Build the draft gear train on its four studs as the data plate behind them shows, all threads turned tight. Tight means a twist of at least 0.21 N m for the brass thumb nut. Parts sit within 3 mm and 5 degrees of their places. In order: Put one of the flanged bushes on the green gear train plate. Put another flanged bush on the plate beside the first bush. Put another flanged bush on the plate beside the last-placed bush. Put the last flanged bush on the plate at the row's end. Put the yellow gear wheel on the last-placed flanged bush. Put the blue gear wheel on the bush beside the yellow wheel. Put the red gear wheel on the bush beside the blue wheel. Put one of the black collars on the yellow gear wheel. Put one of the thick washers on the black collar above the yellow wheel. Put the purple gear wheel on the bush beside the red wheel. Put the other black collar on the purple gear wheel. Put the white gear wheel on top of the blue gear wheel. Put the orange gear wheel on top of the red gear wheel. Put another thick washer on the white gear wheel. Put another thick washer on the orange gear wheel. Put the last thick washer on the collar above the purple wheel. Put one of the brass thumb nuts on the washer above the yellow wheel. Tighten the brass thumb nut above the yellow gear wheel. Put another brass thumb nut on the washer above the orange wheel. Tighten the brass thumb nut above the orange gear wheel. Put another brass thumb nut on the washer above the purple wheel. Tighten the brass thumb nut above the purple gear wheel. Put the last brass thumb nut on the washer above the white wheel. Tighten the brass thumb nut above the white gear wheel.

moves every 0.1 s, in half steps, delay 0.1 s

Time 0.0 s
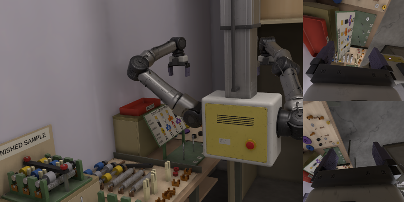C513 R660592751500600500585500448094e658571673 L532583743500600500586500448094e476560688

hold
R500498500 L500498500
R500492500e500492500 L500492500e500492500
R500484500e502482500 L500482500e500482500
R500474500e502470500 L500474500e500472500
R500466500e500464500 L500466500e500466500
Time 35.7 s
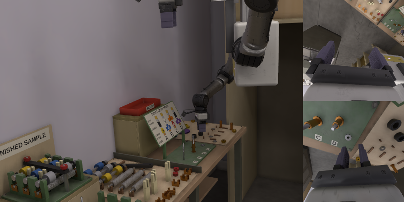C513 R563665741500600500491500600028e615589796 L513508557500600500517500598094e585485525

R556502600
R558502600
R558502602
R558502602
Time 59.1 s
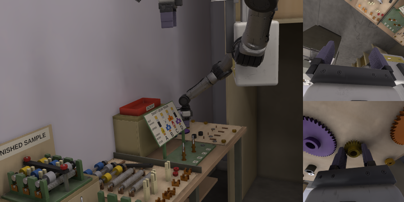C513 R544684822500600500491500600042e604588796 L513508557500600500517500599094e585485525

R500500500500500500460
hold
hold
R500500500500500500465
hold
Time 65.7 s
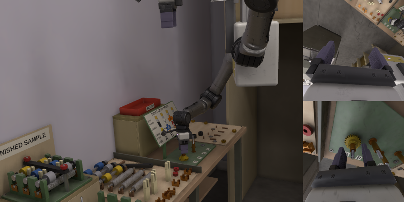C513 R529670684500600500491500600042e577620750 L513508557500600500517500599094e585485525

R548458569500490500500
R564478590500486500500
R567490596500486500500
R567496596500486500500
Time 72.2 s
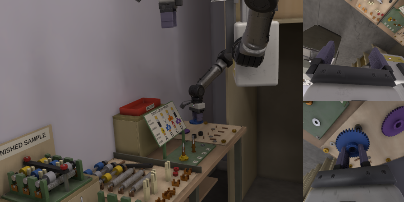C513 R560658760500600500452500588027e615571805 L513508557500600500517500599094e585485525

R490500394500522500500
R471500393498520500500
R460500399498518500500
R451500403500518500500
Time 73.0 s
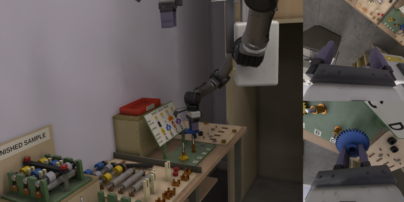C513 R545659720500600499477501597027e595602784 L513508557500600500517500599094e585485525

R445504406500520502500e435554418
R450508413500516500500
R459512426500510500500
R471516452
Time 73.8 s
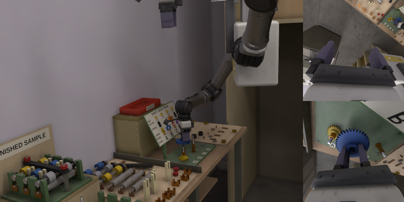C513 R533664699500600500488500599027e581614764 L513508557500600500517500598094e585485525

hold
R500512502500494500500
R501526504500490500500
R501532504500490500500
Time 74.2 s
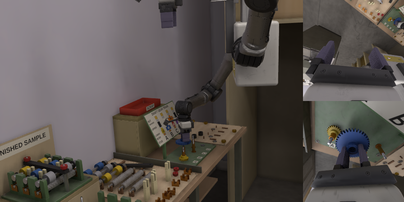C513 R533666699500600500485500599027e581614764 L513508557500600500517500599094e585485525

R500528502
R498524500
R500522500
R500528500
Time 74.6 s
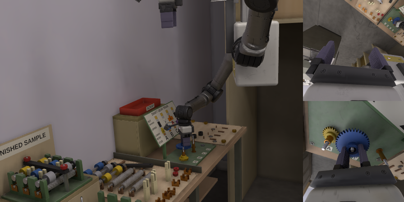C513 R533672699500600500483500598027e582615763 L513508557500600500517500599094e585485525

R500538500
R500538500
R500530500
R498522502
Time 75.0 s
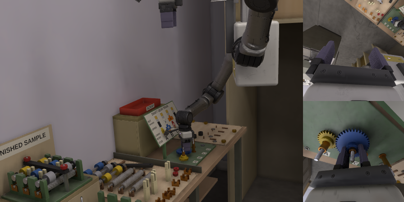C513 R533680699500600500483500598027e583617761 L513508557500600500517500599094e585485525

R498518500500498500514
R500510500
hold
hold
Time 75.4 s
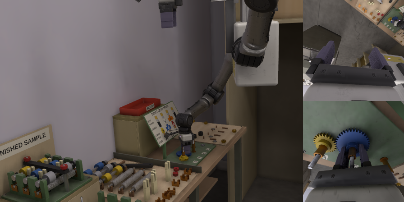C513 R533682699500600500482500598039e583617760 L513508557500600500517500599094e585485525

hold
R500500500
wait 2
R500478500
R500452502
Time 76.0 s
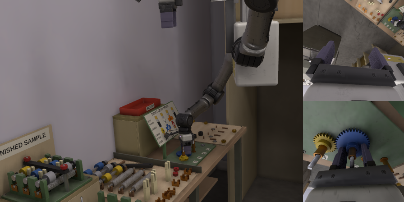C513 R533681699500600500482500598041e583617761 L513508557500600500517500598094e585485525

R502424512e493478532
R508408523e497470543
R518410546500502500500e510462559
R528424566
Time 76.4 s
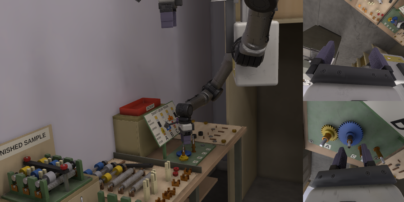C513 R535664704500600500482500598041e583611769 L513508557500600500517500599094e585485525

R535448587500502502500
R539468597
R544488602498500502500
R544498604
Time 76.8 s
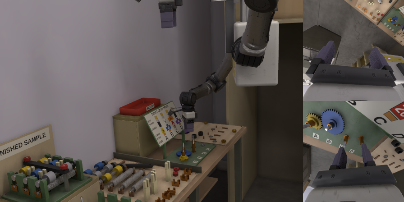C513 R542656722498600499483500599041e595601785 L513508557500600500517500599094e585485525

R541504605500502502500
R535508606500502502500
R527510607
R517510609500500502500
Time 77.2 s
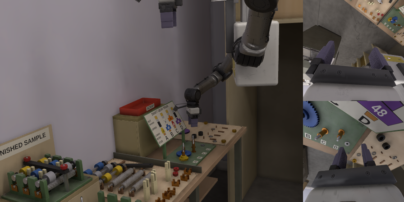C513 R550657744497600499484500599041e608586798 L513508557500600500517500599094e585485525

R499508610501502504500
R484510606499502504500
R463510602
R445510595501500504500
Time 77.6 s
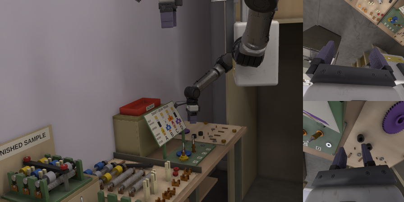C513 R547659766495600499485501599041e612576803 L513508557500600500517500599094e585485525

R429510583501502504500
R420510575
R409508562500502502500
R404506555e438528480
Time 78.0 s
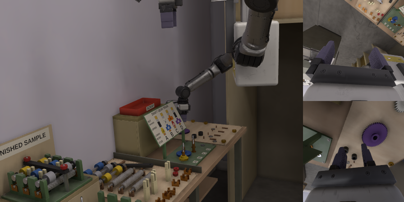C513 R531661782493600499486500599041e605580801 L513508557500600500517500599094e585485525

R401508550501500504500
R399510550501500504500
R401518548
R402524545500502502500
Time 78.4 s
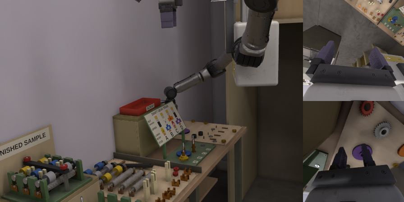C513 R510664793491600498486501599041e590586794 L513508557500600500517500598094e585485525

R410536540
R423548534
R450548519502500502500
R475540506
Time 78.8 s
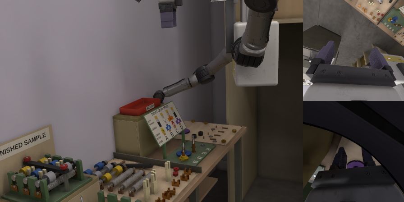C513 R495672799490599498487501599041e571592782 L513508557500600500517500599094e585485525

R494528503
R496518501
hold
hold
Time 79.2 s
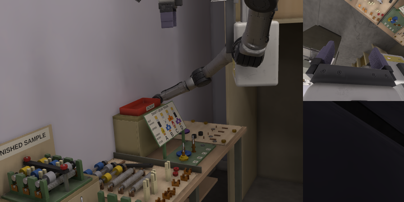C513 R494676800490599499486500599041e568594778 L513508557500600500517500599094e585485525

hold
R502500502
R500504500
R500518500
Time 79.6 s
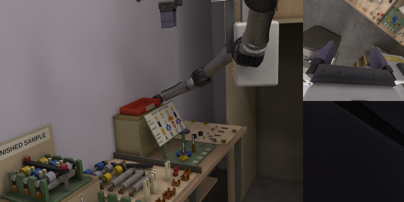C513 R494676800490599499487500599041e568594778 L513508557500600500517500599094e585485525

R496534501
R496536501
R496526499
R500512500
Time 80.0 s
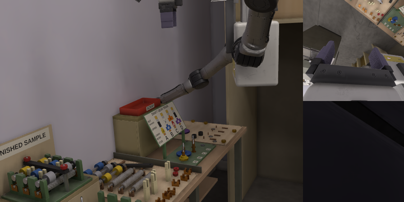C513 R493682800490599499487500599041e563596772 L513508557500600500517500599094e585485525

hold
hold
R500500500500500500460
R500502500500500500460
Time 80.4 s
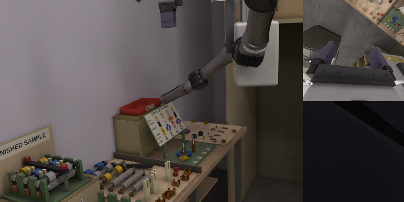C513 R493683800490599499487500599041e563596772 L513508557500600500517500599094e585485525

R500500500500500500460
hold
R500500502500500500461
hold
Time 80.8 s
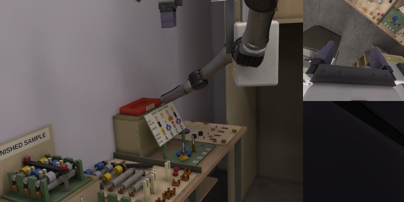C513 R493683800490599499487500599029e562596772 L513508557500600500517500599094e585485525

hold
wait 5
R502478500
R508452499
R524430498
